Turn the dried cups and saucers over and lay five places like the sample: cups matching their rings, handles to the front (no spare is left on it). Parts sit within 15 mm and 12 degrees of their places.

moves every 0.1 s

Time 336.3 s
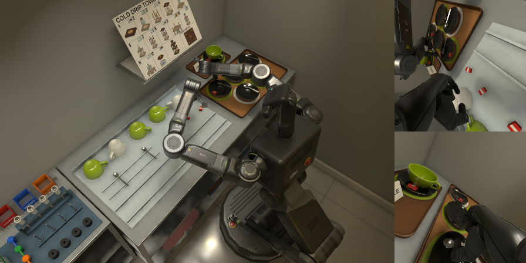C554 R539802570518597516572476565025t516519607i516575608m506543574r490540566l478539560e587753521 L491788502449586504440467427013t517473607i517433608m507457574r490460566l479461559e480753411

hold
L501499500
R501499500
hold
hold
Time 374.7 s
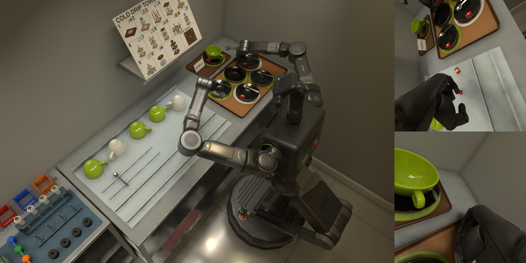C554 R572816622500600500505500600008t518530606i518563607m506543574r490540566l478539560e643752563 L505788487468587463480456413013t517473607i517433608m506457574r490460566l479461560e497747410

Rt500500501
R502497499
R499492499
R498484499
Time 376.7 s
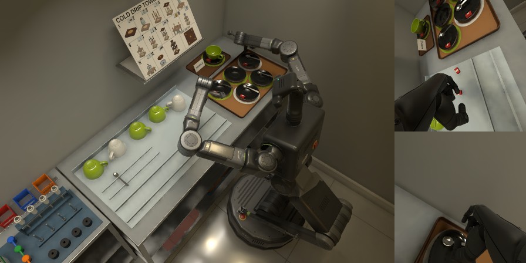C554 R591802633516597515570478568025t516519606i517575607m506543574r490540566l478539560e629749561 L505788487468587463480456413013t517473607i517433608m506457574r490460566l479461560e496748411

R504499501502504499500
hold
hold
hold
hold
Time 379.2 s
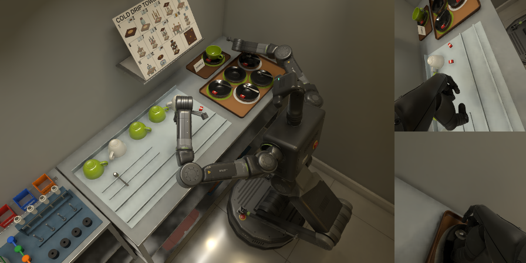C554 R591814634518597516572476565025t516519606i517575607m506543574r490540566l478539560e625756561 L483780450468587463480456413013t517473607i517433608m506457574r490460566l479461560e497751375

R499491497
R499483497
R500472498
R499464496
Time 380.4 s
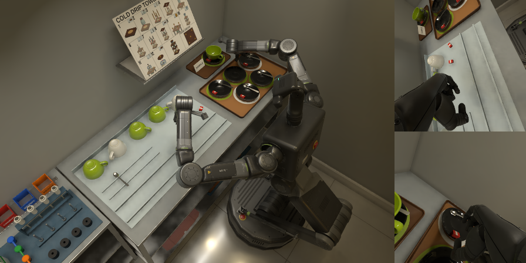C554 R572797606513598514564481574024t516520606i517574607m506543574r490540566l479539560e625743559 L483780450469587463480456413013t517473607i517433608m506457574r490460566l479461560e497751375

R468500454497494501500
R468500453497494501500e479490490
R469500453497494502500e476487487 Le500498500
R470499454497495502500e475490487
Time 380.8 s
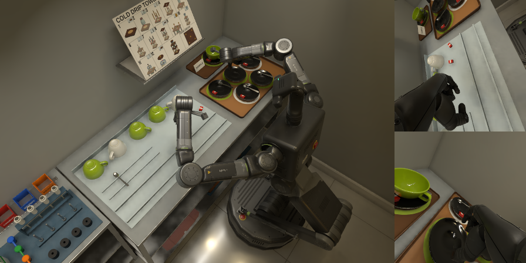C554 R559798586510599511558485580024t516519606i517574607m506544574r490540566l479539560e617739555 L483780450469587463480456413013t517473607i517433608m506457574r490460566l479461560e497751375

R469499454497494502500e474490486
R469500454497494502500e472491484 L501499500
R469500454497494502500e471495483
R469500455497494502500e471493478
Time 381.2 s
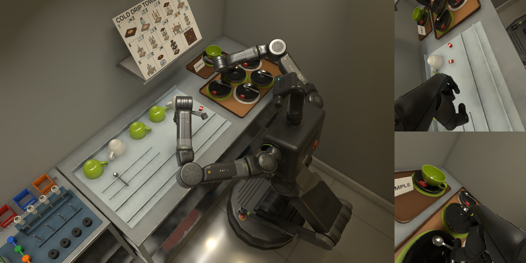C554 R545798566506599508551490585024t516519606i517574607m506544574r490540566l479539560e606736548 L483780450469587463480456413013t517473607i517433608m506457574r490460566l479461560e497750375

R470500455498494501500e470490475
R469499454498494502500e469495475
R469500454497494502500e470502477
R470500455497494502500e471505477
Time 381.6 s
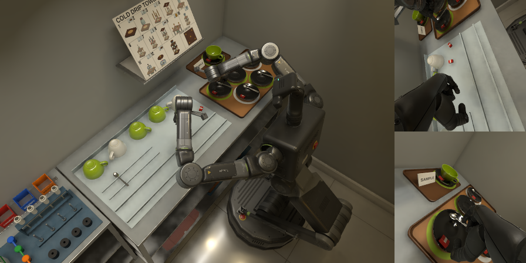C554 R532798546504600505543493590024t516519606i517574607m506544574r490540566l479539560e594734538 L483781450469587463480456413013t517473607i517433608m506457574r490460566l479461560e497751375

R470499455497494502500e472504474
R470500455497494502500e472506473
R469500455498494502500e472517475
R470500456498494502500e474524478
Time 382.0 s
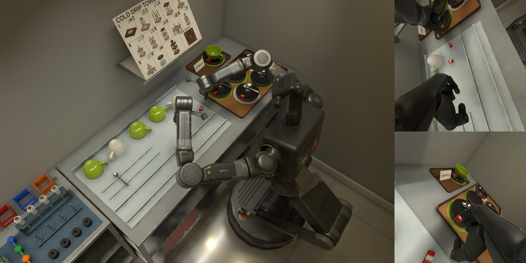C554 R519799527502600502535497593024t516519606i517574607m506544574r490540566l479539560e583737526 L483780450469587463480456413013t517473607i517433608m506457574r490460566l479461560e497751375

R478499466498495502500e478525483
R487500478e485520488
R494499490499499501500
R499500496
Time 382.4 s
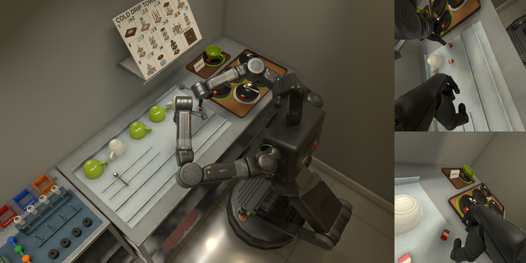C554 R511799516500600500531500595024t516519606i517574607m506544574r490540566l479539560e576744521 L483780450469587463480456413013t517473607i517433608m506457574r490460566l479461560e497750375

hold
hold
hold
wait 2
R502499502
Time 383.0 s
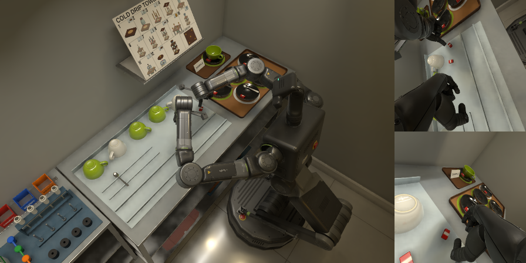C554 R511799516500600500531500595024t516519606i517574607m506544574r490540566l479539560e576744521 L483780450469587463480456413013t517473607i517433608m506457574r490460566l479461560e497751375

hold
R502499502
hold
hold
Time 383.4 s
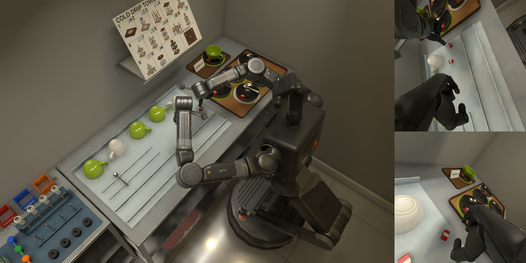C554 R512799516500600500531500595024t516519606i517574607m506544574r490540566l479539560e577744521 L483780450469587463480456413013t517473607i517433608m506457574r490460566l479461560e497751375

R501514500500499500500
R499528500500498500500e496526504
R499534501
R499532502500499500500
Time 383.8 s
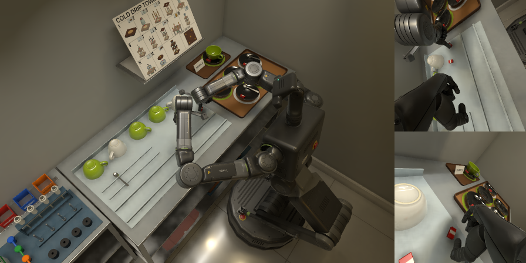C554 R511810517500600500529500596024t516519606i517574607m506544574r490540566l479539560e576752523 L483781450469587463480456413013t517473607i517433608m506457574r490460566l479461560e497751375

R500523501
R501515499t500502500i500497500e498515500
R501509500t500504500i500495500
R501508500
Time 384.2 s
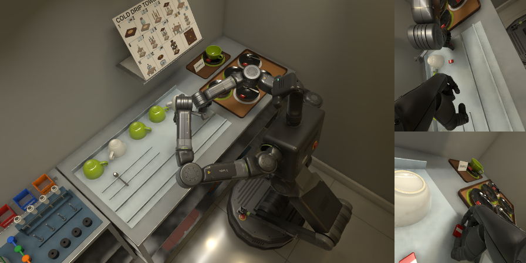C554 R510817517500600500529500596020t516522606i517571608m506544574r490540566l479539560e575758523 L483780450469587463480456413013t517473607i517433608m506457574r490460566l479461560e497751375

Ri501495500
Rt501503500i501495500
Ri501495500
Rt500503500i500495500
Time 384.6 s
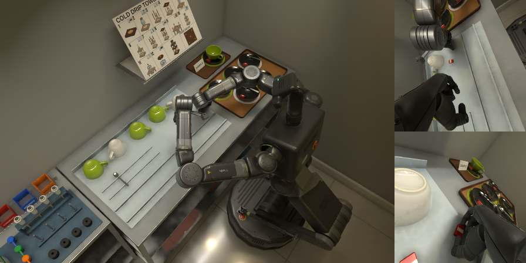C554 R510818516500600500529500596014t517525607i518565608m506543574r490540566l479539560e575758523 L483780450469587463480456413013t517473607i517433608m506457574r490460566l479461560e497751375

Rt500499500i499500500
Rt500501499i500499499m500500498r500500498l500500498
Rm500500497r500500497
Rt500503499i500497499m500500497l500500497
R502492501m500500497r500500497
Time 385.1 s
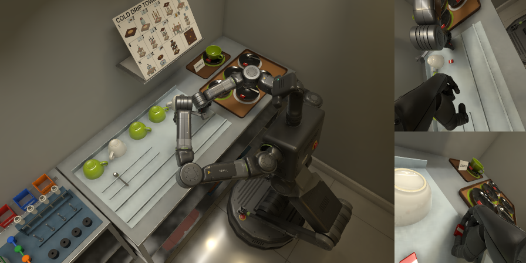C554 R510818517500600500529500596014t517525606i517565607m506544572r490540564l479539558e575758523 L483780450469587463480456413013t517473607i517433608m506457574r490460566l479461560e497751375

R502483500m500500497l500500498
R502471500r500501498l500501498
R503463501500499501500
R510463505500496502500
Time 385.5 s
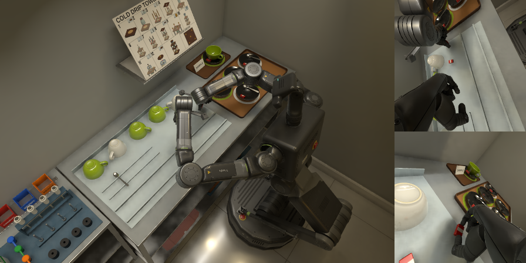C554 R511807517500600500528500596013t517526606i517565608m506544569r490541561l478540556e576752524 L483780450469587463480456413013t517473607i517433608m506457574r490460566l479461560e497751375

R520470511500493503500e522470521
R533481521499489504500e539463534
R544490527498485506500e553470545
R550496529497483506500e561488550
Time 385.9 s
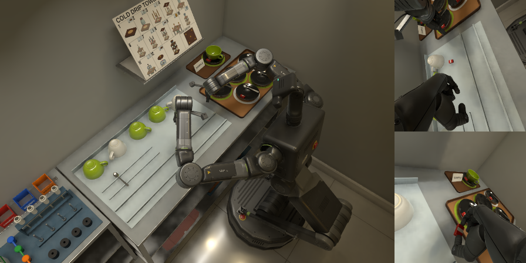C554 R522799525493600499513502599013t517526606i517565608m506544569r490541561l478540555e591739538 L483780450469587463480456413013t517473607i517433608m506457574r490460566l479461560e497750375

R552498530497482506500e567497547
R551498530498482507500
R551497530498482507500
R552499529498482506500e582519529
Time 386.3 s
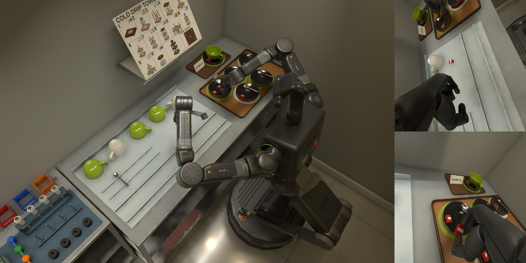C554 R543798537485598492487506599013t517526606i517565608m506544569r490541561l478540555e621740556 L483780450469587463480456413013t517473607i517433608m506457574r490460566l479461560e497750375

R552499530498482506500
R551499531497483507500
R551498531497483507500
R551498531498483507500
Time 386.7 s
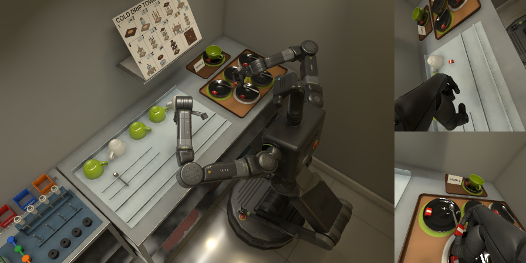C554 R563798550478596483461507592013t517526606i517565608m506544569r490541561l478540555e659751562 L483780450469587463480456413013t517473607i517433608m506457574r490460566l479461560e497750375

R551498531498482507500
R551498531498482507500
R550499531498482507500
R550499531498482507500
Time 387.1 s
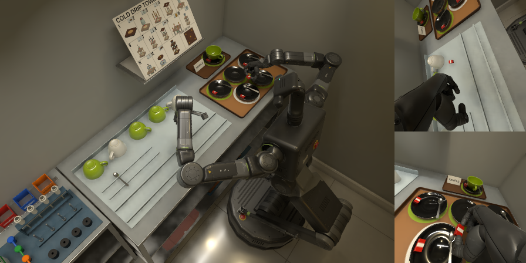C554 R584797563474593474438505578013t517526606i517565608m506544569r490541561l478540555e691763551 L483780450468587463480456413013t517473607i517433608m506457574r490460566l479461560e497750375

R548498529499483507500
R538498522499486506500e523514478
R526498515499490504500e512510487
R512499507e504505495
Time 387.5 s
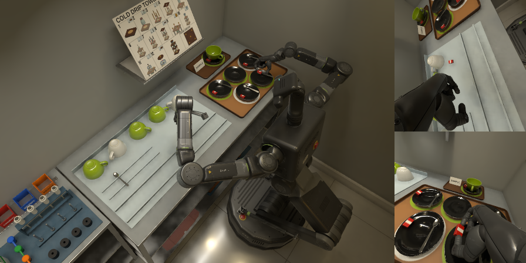C554 R600797573472590466424500565013t517526606i517565608m506544569r490541561l478540555e702769542 L483780450468587463480455413013t517473607i517433608m506457574r490460566l479461560e497751376

hold
hold
hold
hold
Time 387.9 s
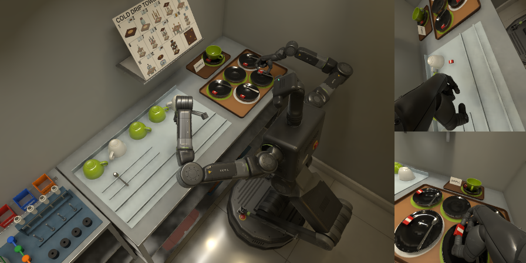C554 R601797574472590466423500564013t517526606i517565608m506544569r490541561l478540555e702769541 L483780450468587463480456413013t517473607i517433608m506457574r490460566l479461560e497751376

hold
hold
R499499498
R499499497
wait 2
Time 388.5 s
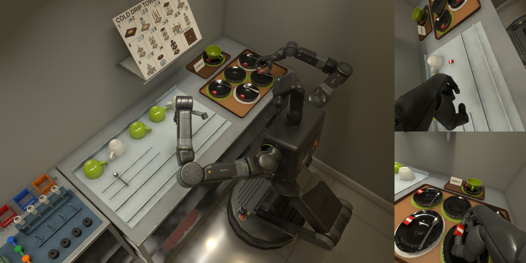C554 R600797574472590466423500564013t517526606i517565608m506544569r490541561l478540555e702769541 L483780450468587463480456413013t517473607i517433608m506457574r490460566l479461560e497751376

hold
R497512495501499500500
R495525492
R494530490
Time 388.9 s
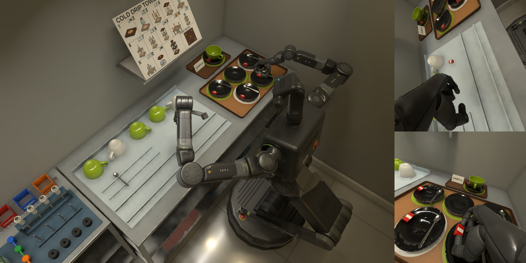C554 R599804572473590466422500563013t517526606i517565608m506544569r490541561l478540555e703769541 L483780450468587463480456413013t517473607i517433608m506457574r490460566l479461560e497751376

R494527491
R496520493
R498513496
R500507498
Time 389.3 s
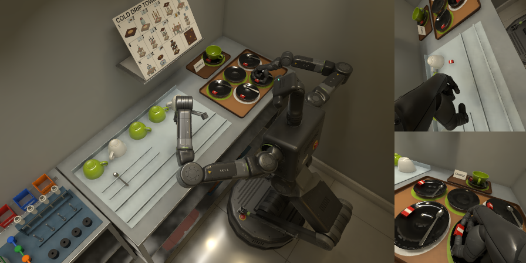C554 R597812570472590466422500563013t517526606i517565608m506544569r490541561l478540555e703769541 L483780450468587463480456413013t517473607i517433608m506457574r490460566l479461560e497751376

R500505499
R500503499
R500503499t499500500r500500499
Rt499500500i500499500r500500499
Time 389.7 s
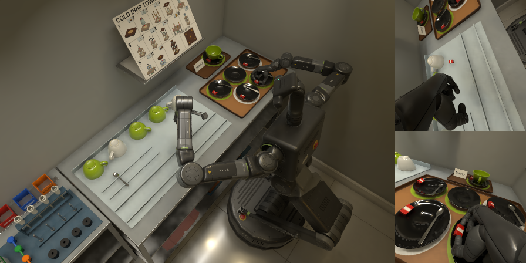C554 R597814570472590466422500563013t517526606i517565608m506544569r490541561l478540555e703769541 L483780450468587463480456413013t517473607i517433608m506457574r490460566l479461560e497751376

Rt500499500i500501500r500500501
Rt500499500i500502500r500500501
Rt500498500i500502500
Rt500497500i500503500
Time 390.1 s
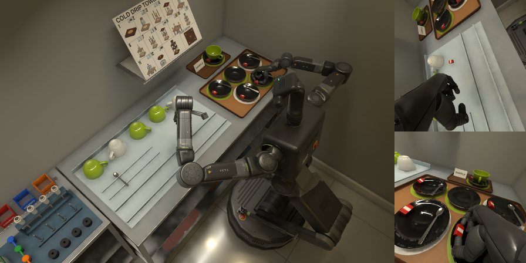C554 R597814570472590466422500563016t517524607i517567608m506544569r491541562l478540555e703769541 L483780450468587463480456413013t517473607i517433608m506457574r490460566l479461560e497751376

Rt500496500i500503500
Rt500498500i499504500m500500503r500500502l500500502
Rm500500504l500499503
Rm500500504
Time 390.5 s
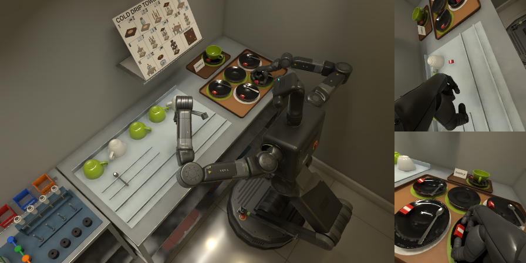C554 R597814570472590466422500563021t517522607i517572608m506543572r491541563l478540558e703769541 L483780450468587463480456413013t517473607i517433608m506457574r490460566l479461560e497751376

Rm500500503r499500502l501499502
hold
Rr500500502
Rl500500501
R501498499
R501497500
R501495500r500499500
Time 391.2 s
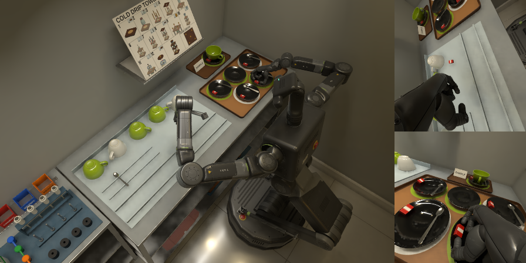C554 R597814570472590466422500563021t517522607i517572608m506543574r490541566l479539560e703769541 L483780450468587463480456413013t517473607i517433608m506457574r490460566l479461560e497751376

R501490500
R501483500
R501473500
R500466499t500503500i500497500
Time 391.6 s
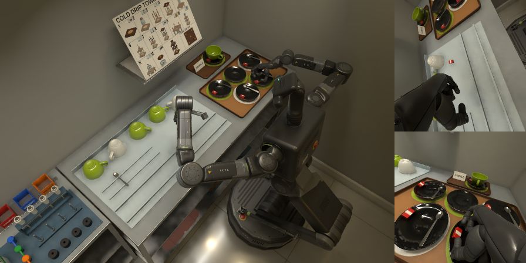C554 R598807570472590466422500563021t517522607i517572608m506543574r490540566l479539560e703769541 L483780450468587463480456413013t517473607i517433608m506457574r490460566l479461560e497751376

R494465496500503499500t501505500i501495500
R486469492500507498500i501495500
R477477487500512496500i501495500
R471483484500515495500t500502500i500496500
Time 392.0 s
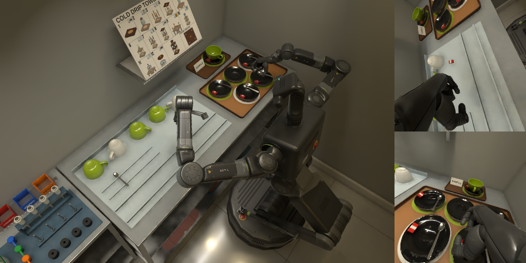C554 R592795567472591469429502570013t518526607i518566608m506543574r490540566l479539560e698766545 L483780450468587463480456413013t517473607i517433608m506457574r490460566l479461560e497751376

R467487482501517494500
R466489482501518495500t500502500e462479525 Le499500500
R467491482501518495500t500499500e457476525
R467492481501519495500t500501499i501497499m500500498r500501499l500500499e451473523
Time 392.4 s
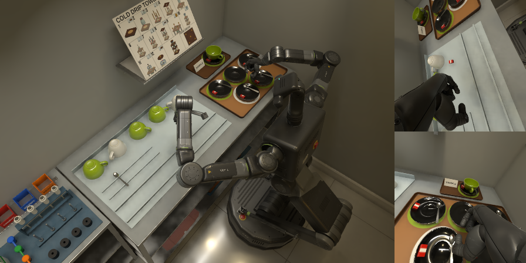C554 R579791560473594478449506586010t517528607i518564608m506543574r490540566l479539560e683758555 L483780450468587463480456413013t517473607i517433608m506457574r490460566l479461560e497751376

R467496481500518494500t500501500i500499500m500500501r500500501l501500500e444475520
R466496482500518495500t500501499i500499499m500500501r499500500e440472515
R466498482500518494500t500502500i499501500r500500501
R466499481500518494500i500501500
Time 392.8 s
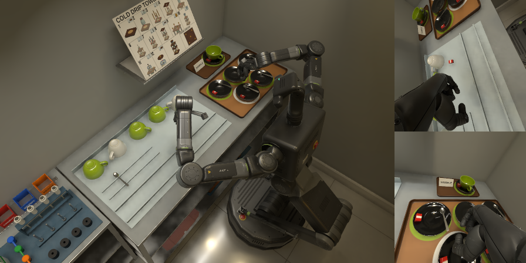C554 R565790553476596485474509596009t517529606i518563607m506543574r490540566l479539560e658747561 L483780450468587463480456413013t517473607i517433608m506457574r490460566l479461560e497751376

R466500481500518495500
R467500482501518495500
R467499482501518494500
R467500482500518494500
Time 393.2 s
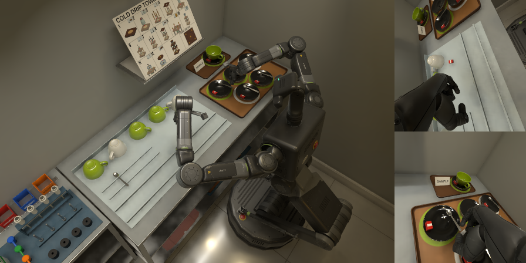C554 R550790546481598492501509600008t517531606i518564608m506543574r490540566l479539560e631740559 L483780450468587463480456413013t517473607i517433608m506457574r490460566l479461560e497751375

R467501482500518495500e440488478
R467502483500517495500e445480471
R466503483501517495500e447482467
R467505483501517495500e448495467
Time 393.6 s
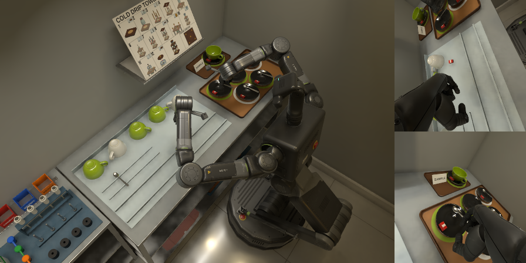C554 R536792538487599496527507596008t517531606i518564608m506543574r490540566l479539560e607733547 L483780450468587463480456413013t517473607i517433608m506457574r490460566l479461560e497751375

R467508483501518494500
R467510484500518494500
R466510484500518495500
R469510484501517496500e455526460
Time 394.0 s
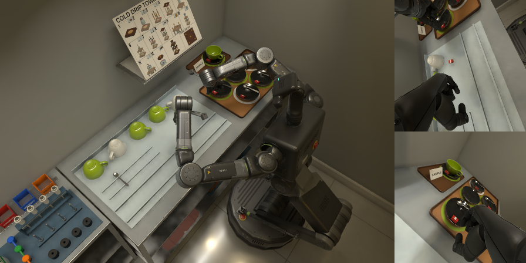C554 R522796531496600499551503586008t517531606i518564608m506543574r490540566l479539560e586738531 L483780450469587463480456413013t517473607i517433608m506457574r490460566l479461560e497751375

R476508487501513497500e465527466
R485506492500509498500e477519474
R494502497
R500500499500501500500
